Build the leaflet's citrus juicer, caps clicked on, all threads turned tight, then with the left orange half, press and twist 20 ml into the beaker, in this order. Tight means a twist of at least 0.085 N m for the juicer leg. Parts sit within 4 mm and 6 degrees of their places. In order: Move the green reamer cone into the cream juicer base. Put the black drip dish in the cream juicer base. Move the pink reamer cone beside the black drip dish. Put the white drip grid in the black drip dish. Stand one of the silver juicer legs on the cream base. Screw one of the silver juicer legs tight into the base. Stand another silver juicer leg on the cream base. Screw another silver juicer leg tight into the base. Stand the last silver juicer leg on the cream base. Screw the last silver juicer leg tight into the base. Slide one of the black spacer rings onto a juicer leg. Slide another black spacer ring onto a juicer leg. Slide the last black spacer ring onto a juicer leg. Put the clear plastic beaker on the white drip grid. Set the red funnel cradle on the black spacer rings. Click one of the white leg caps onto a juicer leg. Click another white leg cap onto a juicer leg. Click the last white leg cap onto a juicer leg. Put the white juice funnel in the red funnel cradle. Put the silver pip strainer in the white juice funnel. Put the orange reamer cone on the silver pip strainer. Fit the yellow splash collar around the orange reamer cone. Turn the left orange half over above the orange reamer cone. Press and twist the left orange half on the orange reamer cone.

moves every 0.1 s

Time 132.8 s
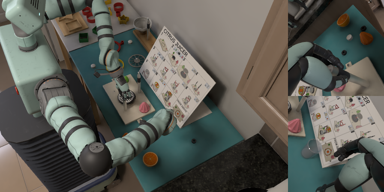C553 R518752397499600500535500594066t512500604i517578606m504578605e462682329 L471767444499600501427499569012t513473604i519449605m503449604e437689524

L499498500499460499500t499502500i500498500m500497500
L500498500499458499500t501496499i498502499m500500501e507509481
L500498500500458499500t502484495i498510497m500504499
L499498499501458499500t503474489i498517494m501509497
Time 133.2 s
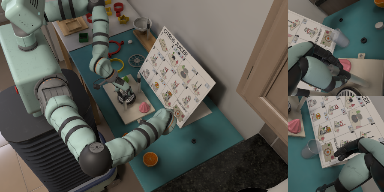C553 R518752398499600500535500594066t512500604i517578606m504578605e462682329 L472767444499600499401500513009t512471604i518449605m503450604e440693517

L499498499501458499500t504471486i499519492m501509496e510494460
L500498500501461499500
L500498501500476499500
L500498500500495499500t508475488i495513494
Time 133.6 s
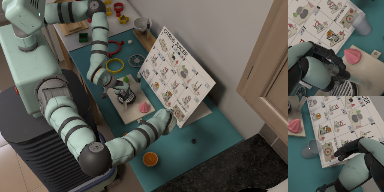C553 R518752397499600500535500594066t512500604i517578606m504578605e462681329 L471767444500600499405500469004t508469603i523454604m504451604e443691504

L500498500501521500500t509478490i494510495m500506497
L500498501501543500500t510481492i495508496m500505498
L500498501500553500500t510483494i496509497m500504499e489509545
L499498501500555500500t509484494i498509496
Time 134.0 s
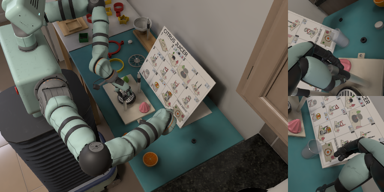C553 R517752398499600500535500594066t512500604i517578606m504578605e462681329 L471767444499600501405499531008t512470604i518449605m503451604e440694517

L499499501500556500500t507485494i498510496m500502499e489491528
L499499500499552500500t503489496i499508497
L499498499499533499500t499497499i500504499m501500500
L499498499499511499500t498501500i500501500m500499500
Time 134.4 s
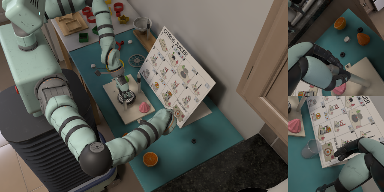C553 R518752398499600500535500594066t512500604i517578606m504578605e462682329 L472767444500600501439500579010t514472604i518448605m503451604e437688524

L498499499499487500500t498501500i500499500m500498500
L498499500499468500500t499500499i500498500m500497500
L499498500500459500500t500501499i500497500m500497500e505515490
L500498500500458499500t500501500i500502500m500498501
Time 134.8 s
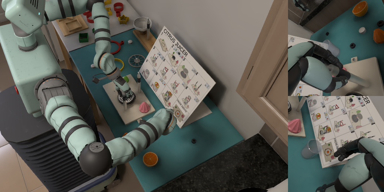C553 R518752398499600500535500594066t512500604i517578606m504578605e462682329 L472767444499600500410499543014t512473603i518446605m503448604e438694523

L499498499500458499500t501496500m500500501
L499498499500458499500t502483495i499511496m501504499e510497467
L499498500501458499500t504473489i499517493m501509497
L500498501501461500500t504472486i499517492m501508496
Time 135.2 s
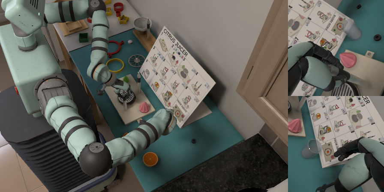C553 R518752397499600500535500594066t512500604i517578606m504578605e462682329 L471767443500600499402500482008t512470603i519450604m504450604e442694510

L500498501501475499500i498518492m500508496
L500498501501495499500t505473486m500509496
L500498502500521500500t506474487
L499498502500543500500t505474488i503517493m501507497e492510541
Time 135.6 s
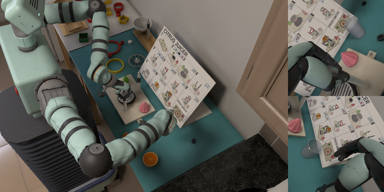C553 R518752397499600500535500594066t512500604i517578606m504578605e462681329 L472767443499600500400499491008t514471604i514450604m503451604e442694508

L498498502500553499500t503476489i503516494
L498499502500555499500t501478490i501515494m501505498
L498499501500556500500t500480492i498512495m500505498e490490527
L499499500500553500500t500486495i499509497m500504499
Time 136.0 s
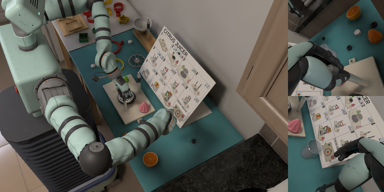C553 R518752398499600500535500594066t512500604i517578606m504578605e462682329 L471767444499600501425499567008t514470603i518450605m503450604e438694524

L499498500499534499500t500495499i500503499m500502500
L500498501499510499500t501500500i501500500m501500500
L499499500500486500500t501501500i500498500m500498500
L499499500500468501500i500498500
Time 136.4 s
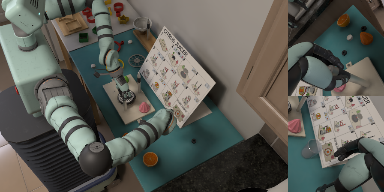C553 R518752398499600500535500594066t512500604i517578606m504578605e462681329 L471767444500600501427499569012t514473604i519448605m504449605e437691525

L499499500499460500500t500502500i500498500m500497500
L499498500500458499500t499501500i499502500m500499500
L499498499500458499500t499495499i498503499m500501500
L499498499500458499500t501482494i498510496m500506498e510497467
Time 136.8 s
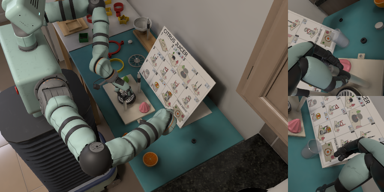C553 R518752398499600500535500594066t512500604i517578606m504578605e462681329 L472767443499600499401499513011t513472604i518449605m503448605e440696518

L499498500501458499500t503472488i499517493m500510496
L500498501501461499500t504471486i499518492
L500498501501476499500m501509496
L500498501501495499500m501508497
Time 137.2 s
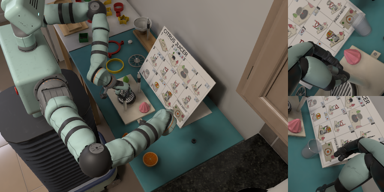C553 R518752397499600500535500594066t512500604i517578606m504578605e462682329 L472767443500600500405500469008t512470604i517450604m503450604e443693505

L499498502500521500500t504476489i500515494m501507497
L499498502500543500500t504477490i500513495m500506497e492510539
L499499502500553500500t503478490
L499499501500555500500t502481492i499512496m500505498
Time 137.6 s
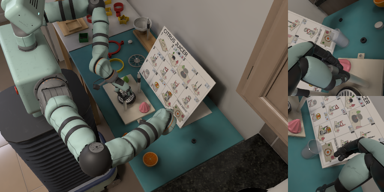C553 R517752398499600500535500594066t512500604i517578606m504578605e462682329 L471767444499600500405499531008t514470604i517449605m503451604e440696518

L499499501500556500500t502482493i500511496m501504499e490491528
L499499501500552500500t501487495i500508497m501503499
L499498501499534499500t500496499i500503499m500501499
L499498500498511499500t500501500i499500500m500500499
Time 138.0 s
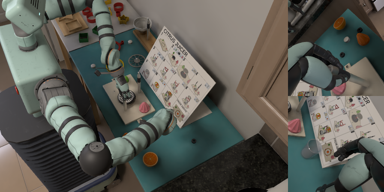C553 R518752398499600500535500594066t512500604i517578606m504578605e462681329 L471767444500600501439500579010t514471604i518449605m503450604e437691525

L499499500499486500500t500501500i499499500m500499500
L499499500500468500500t500501500i499498500m500498500
L499498500500460500500t500501500i500497500m500497500
L499498500500458499500t499496499i501502499m501500500
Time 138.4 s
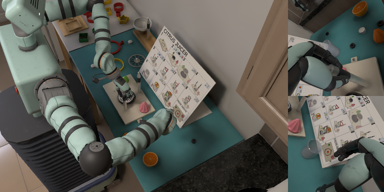C553 R518752398499600500535500594066t512500604i517578606m504578605e462681329 L471767444499600500410499543014t514473604i517446605m503448604e438696524

L499498499500458499500t501483495i500511497m501505499e510501472
L500498499500458499500t503473488i500518493m501509497
L500498500501458499500t504471485i499518492m500509496
L500498500501461499500t505471485i499517493m500508497
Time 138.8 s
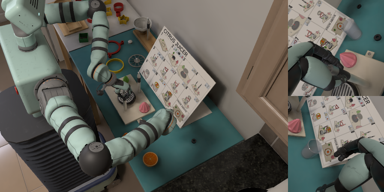C553 R518752397499600500535500594066t512500604i517578606m504578605e462681329 L471767443500600499402500482008t512470604i518450604m504450604e442696511

L500498501501476499500t505472486
Lt505473487i499516494m500507497
L500498501500498500500t505476489i497513494
Lt505479491i497511495m500504498
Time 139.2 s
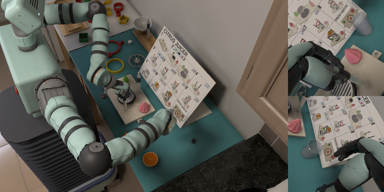C553 R517752398499600500535500594066t512500604i517578606m504578605e462681329 L471767443500600499405500468007t512470604i519450605m503451604e443694505

Lt505482493i498509496m501503499
Lt504484494i499509497m501502499
L500498501500504500500t504485494i499508497
L500499501500523500500t504486495m500502499
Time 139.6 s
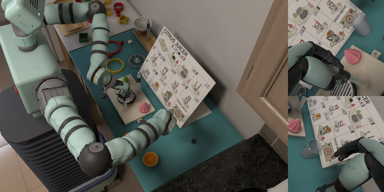C553 R518752397499600500535500594066t512500604i517578606m504578605e462681329 L471767443500600500403500474008t512471604i519449605m503451604e443694506

L500499501500544500500e492510538
L499498501500553500500t504483494i499509497
L499499501500555499500t503481493i499510497m501503499
L498499500500556500500t503480492i498512496e489491528
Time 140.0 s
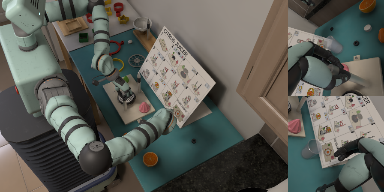C553 R518752398499600500535500594066t512500604i517578606m504578605e462681329 L471767444500600501413499550008t514470604i518448605m503451604e438698523

L498499500500553500500t502485495i499510497m500503499
L499498499499534499500t500495499i500504499m500502500
L499498499498510499500t500501500i501500500m500500499
L498499500499486500500t500501500i500499500m500498500
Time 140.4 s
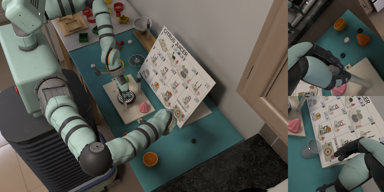C553 R518752398499600500535500594066t512500604i517578606m504578605e462681329 L472767444500600500436500577011t514472605i519448605m503451604e437692526

L498499500500468501500t500501500i500498500m500497500
L499498499500460500500t500502500i500497500m500497500
L500498500500458499500t499496499i499502500m500500501
L499498500500458499500t500484495i499510497m500504499e510502472
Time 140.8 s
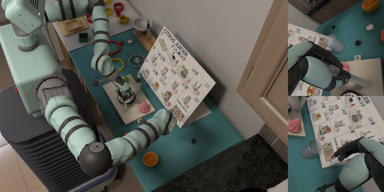C553 R518752398499600500535500594066t512500604i517578606m504578605e462681329 L471767444499600500404499529012t513472604i518447605m503448605e438698522

L499499500500457499500t502474489i499517494m501508497
L500499500500458499500t504471486i499519492m501509496
L500498500501461499500t505473487i498517493m500507497e508490462
L500498500501475499500t505475488i498515494m500507497
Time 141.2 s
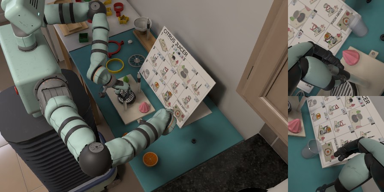C553 R518752397499600500535500594066t512500604i517578606m504578605e462681329 L471767443500600499404500471008t511470604i518450605m503450604e442696508

L500498501501495499500t506477490i498513495m500506498
L500498502500521500500t506480492i499512495m501505498
L500498502500543500500t505482493i498510496m501504498
L499498501500553500500t505485495i499508497m500503499e488509544
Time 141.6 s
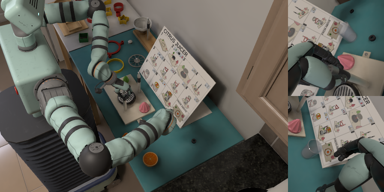C553 R517752398499600500535500594066t512500604i517578606m504578605e462682329 L471767444499600500401499510008t513470604i518449605m504450604e441698514

L499499501500555499500t503486495i499508497m500502499
L499499500500556500500t502487495
L498499500500553500500t501490497i500506498m500501500
L499498500499534499500t500497499i500503499e498482504
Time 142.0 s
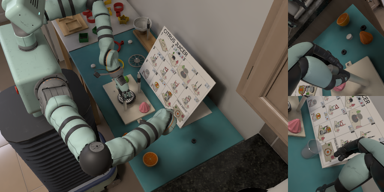C553 R518752398499600500535500594066t512500604i517578606m504578605e462681329 L471767444500600501436499577009t514470604i518448605m503450604e437694526

L499498500498510499500t500501500i501500500m501500500
L498499500499486500500t500501500i500499500m500498500
L498499500500468500500t500501500i500498500m500497500
L499498500500460500500t500502500i500497500m500497500
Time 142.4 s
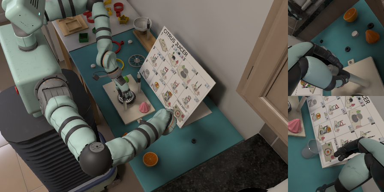C553 R518752398499600500535500594066t512500604i517578606m504578605e462681329 L471767444499600500418499557013t514473604i518446605m503448605e437696526

L500498500500458499500t499495499i500503499m500501500
L500498499500457499500t501483495i499511497m500505499e511502471
L500498499500458499500t502473488i499518493m500509496
L500498500500458499500t504470485i499518492m500509496
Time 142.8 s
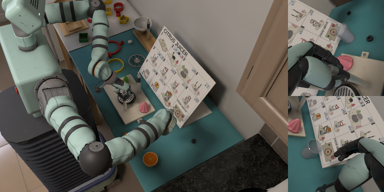C553 R518752398499600500535500594066t512500604i517578606m504578605e462681329 L471767443499600499400499498008t512470604i518449604m503450604e441698516

L500497500501461499500t505472486i499517493
L500497501501475499500t505474488i498515494m501507498
L500497501501495499500t506476489i497514495m501506498
L500498501500521499500t506479491i498512495m501505498
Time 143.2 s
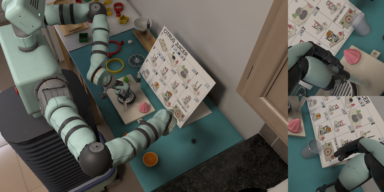C553 R518752397499600500535500594066t512500604i517578606m504578605e462681329 L471767443500600500403500475008t511470604i518449605m503450605e443696506

L500498501500543500500t506482493i499511496m501504498e491510538
L499498502500553500500t505484494i500509497m501503499
L499498501500555499500t504486495i499508497m501502499
L499499500500555500500t502488495i499508497e490491527
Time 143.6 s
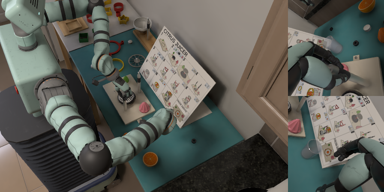C553 R518752398499600500535500594066t512500604i517578606m504578605e462681329 L471767444499600501414499550008t514470604i518448605m504450604e438699523

L499498500499552500500t501491497i499506498m500501499
L499497500498534499500t500497499i500502500m500501500
L499497499499510499500t501500500i501500500m500500501
L498498500500485500500t500501500i500499500m500499500
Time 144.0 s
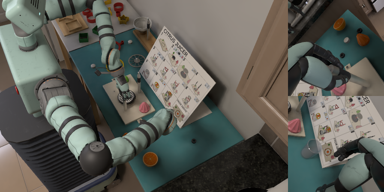C553 R518752398499600500535500594066t512500604i517578606m504578605e462681329 L472767444500600500437500577011t514472604i519448605m503450605e436694527

L498499500500467500500i500498500m500498500
L499498500500460500500t500501500i500497500m500497500
L500498500500458499500t499498500i499503500m500499500
L500498500500457499500t500494499i499504499m500502500
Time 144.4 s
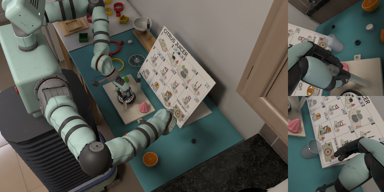C553 R518752398499600500535500594066t512500604i517578606m504578605e462681329 L471767444499600500404499529013t513472604i518447605m503447605e438699523

L500498499500457499500t501483494i499511496m500506498e511497466
L500498500500458499500t503473487i499517493m500509496
L500498500501461499500t504473487
L500497501501475499500
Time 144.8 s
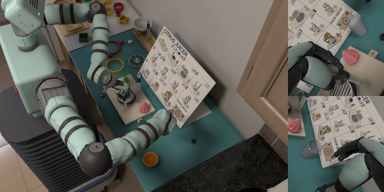C553 R518752397499600500535500594066t512500604i517578606m504578605e462681329 L471767443499600500404499472007t512470604i518449605m503450604e442697508

L500497501501494498500t505476489
L500498501500521499500t505478490i499514494
L500498502500543500500t504479491i499513495m501506498e491511539
L500498502500553499500t504481492i499511496m501505498
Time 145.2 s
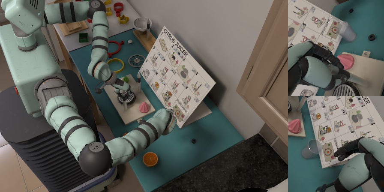C553 R517752398499600500535500594066t512500604i517578606m504578605e462681329 L471767444499600500401499511007t513470604i519449605m503451604e441699515

L499498501500555499500t503482493m501504499
L499498500500555500500t503484494i498510497m501503499e489491529
L499498500499552500500t502488496i499508498m500503499
L499497500498534499500t501496499i500503499m500501499
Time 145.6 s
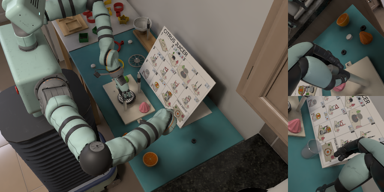C553 R518752398499600500535500594066t512500604i517578606m504578605e462681329 L471767444500600501436499577009t513471604i518449605m503450605e437696527

L499497500499510499500t500501500i501500500m500500499
L498498500500486500500i500499500m500499500
L499499500500467500500t500501499i500498499m500498500
L499498500499459500500t500501499i500497499m500497500
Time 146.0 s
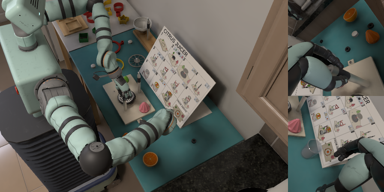C553 R518752398499600500535500594066t512500604i517578606m504578605e462681329 L471767444499600500418499557013t513473604i519447605m503449604e437698527

L499498500500458499500t500496499i499503499m501500500
L500498499500458499500t502484496i498511498m500504499e511501471
L500498499500457499500t503474489i498518494m500509497
L500498500501457499500t504470485i499519492m500509496
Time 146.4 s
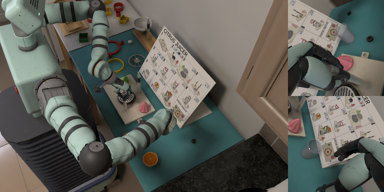C553 R518752398499600500535500594066t512500604i517578606m504578605e462681329 L471767443499600499400499497008t512470604i518450605m503450604e440699516

L500498501501461499500t505471486
L500498501501476499500t505474487i496515493m501507497
L501498501501491499500t506478490i493504498
Lt506482492i495503499m501506498
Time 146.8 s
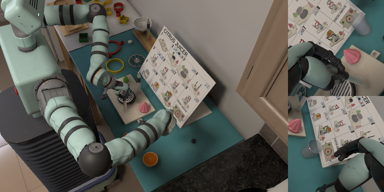C553 R517752397499600500535500594066t512500604i517578606m504578605e462681329 L471767443500600500405500468005t509468603i519454603m503447605e443697506

Lt508485494i497504499
Lt508486495i498503499m501507498
Lt507488496i498503499m501505498
L501499503500503500500t504491497i498503499
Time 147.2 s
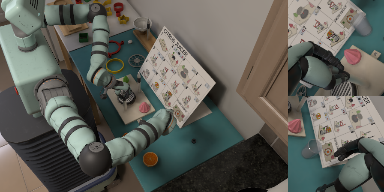C553 R517752397499600500535500594066t512500604i517578606m504578605e462681329 L472767443500600500405500469007t515470604i519451605m503449605e443697506

L500499503500522500500t501492497i498503498
L499499502500543500500t500491497i499503499m501503499e491510539
Re499504498 L499499503500553499500t500488496i499505499
L499499503500555499500t499483493i499509497m500505498
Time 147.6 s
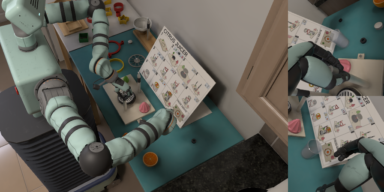C553 R518752398499600500535500594066t512500604i517578606m504578605e462681329 L471767443500600500405500531007t517469604i518450605m504450605e439700520

L498500502500555500500t498482493i499510496
L499500502500552500500t498487495i500508497m500504498
L500498502499533499500t499497499i500503499m501501499e498483505
L501498501499510499500t500501500i500499500m501500500
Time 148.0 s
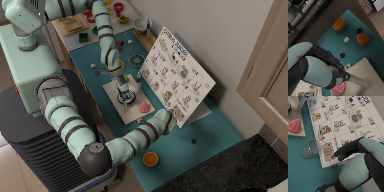C553 R518752398499600500535500594066t512500604i517578606m504578605e462682329 L471767444501600500439500579008t517470604i518450605m503449604e436695527

L500499501499486501500t500502500i500498500m501498500
L499499501500468501500t500502500i500497500m500498500
L500499501500460499500t500502500i500497500m500497500
L500499500500458499500t496497499i500502500m500501500
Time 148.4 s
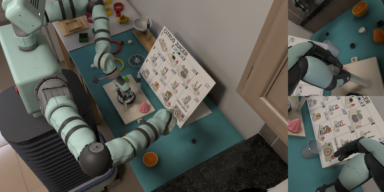C553 R518752398499600500535500594066t512500604i517578606m504578605e462682329 L472767444499600500410500543014t517473604i518446605m504447605e437699525

L499498499500458499500t497484495i499510497m500505499
L499498500500458499500t500473489i499517494m500509497
L500498500501458499500t503471485i499518492m500509496e511492462
L500498501501461500500i499519492
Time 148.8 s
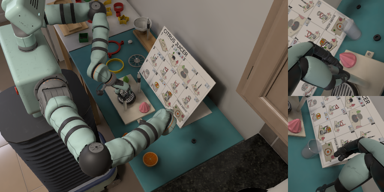C553 R518752397499600500535500594066t512500604i517578606m504578605e462682329 L471767443500600499402500482008t514469604i516449605m503450604e441699512

L500498501501475499500t503473486i500518492m501507497
L500498501501495499500t502474487
L500498502500522500500t501476489i501517493m501506498
L500498502500543500500t500478490i497512495
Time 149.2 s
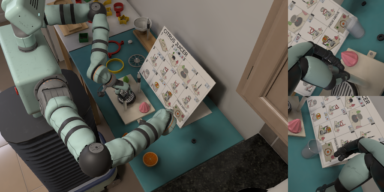C553 R517752397499600500535500594066t512500604i517578606m504578605e462681329 L471767443500600499400500491006t515469604i518451604m503450604e442699510

L499499502500553500500t500481492i497509497m500505498
L499499502500556500500t500483493i500509497m500504498e486500539
L499499502500556500500t499484494i500508497
L499499502500552499500t499489496i500506498m501503499
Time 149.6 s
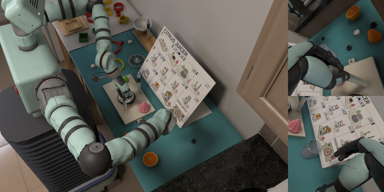C553 R518752398499600500535500594066t512500604i517578606m504578605e462682329 L471767444499600501425499566007t516469604i518450605m503450604e437699526

L500498501499534499500t499496499i499502499m500501500
L500498500499511499500t500501500i499500500m500499500
L499499500500486500500t500501500i499499500
L499499501500468500500t499501499i500498500m500498500
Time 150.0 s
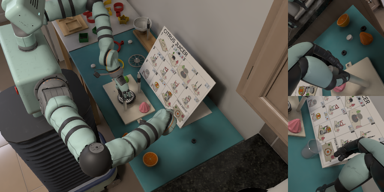C553 R518752397499600500535500594066t512500604i517578606m504578605e462682329 L471767444499600501427499568011t516472604i518448605m503448605e436697527

L500498501499460499500t500502500i500498500m500497500
L500498500499458499500t497501500m501502500
L499499499500458500500t497495499i500503499m501501500e511502472
L499499499500458500500t499482494i499511496m501505498
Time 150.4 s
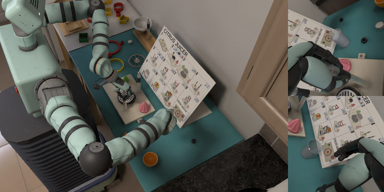C553 R518752398499600500535500594066t512500604i517578606m504578605e462682329 L472767444499600499401499512011t513472604i518448604m504449605e439701520

L499498500501459499500t502472487i499518493m500508496
L499498500501462499500t504471486i499518493m500508497
L500498500501476500500t505472486
L500498501501495500500
